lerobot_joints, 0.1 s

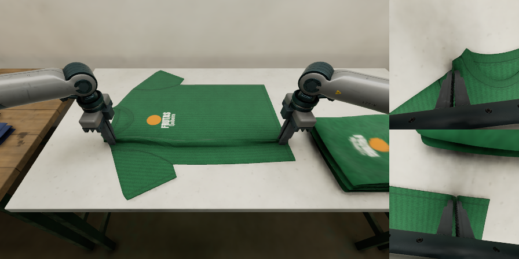R joints 80 55 -89 108 -98 85 -36, 569 -318 15, 0 0 -100, -100 0 0, 7. L joints 86 53 -97 109 84 -81 -33, 568 300 15, 1 0 -100, 100 -1 1, 4. Torso joints 637. Base. Head 0 48. Camera 134 0 560, 67 0 -75, 0 -100 0
{"right_j1.pos": 80.3, "right_j2.pos": 54.6, "right_j3.pos": -88.6, "right_j4.pos": 108.1, "right_j5.pos": -97.5, "right_j6.pos": 85.3, "right_j7.pos": -36.3, "right_grip.pos": 6, "left_j1.pos": 86.5, "left_j2.pos": 52.9, "left_j3.pos": -97.3, "left_j4.pos": 109.3, "left_j5.pos": 84.1, "left_j6.pos": -80.8, "left_j7.pos": -33.4, "left_grip.pos": 3, "t1.pos": 636.9, "forward.pos": 0.0, "left.pos": 0.0, "turn_left.pos": 0.0, "pan.pos": 0.0, "tilt.pos": 48.0}

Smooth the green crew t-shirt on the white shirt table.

{"right_j1.pos": 81.7, "right_j2.pos": 54.7, "right_j3.pos": -87.9, "right_j4.pos": 108.3, "right_j5.pos": -95.8, "right_j6.pos": 87.1, "right_j7.pos": -35.8, "right_grip.pos": 5, "left_j1.pos": 87.9, "left_j2.pos": 53.0, "left_j3.pos": -96.5, "left_j4.pos": 109.6, "left_j5.pos": 86.0, "left_j6.pos": -82.6, "left_j7.pos": -33.1, "left_grip.pos": 0, "t1.pos": 637.0, "forward.pos": 0.0, "left.pos": -0.1, "turn_left.pos": 0.0, "pan.pos": 0.0, "tilt.pos": 48.0}
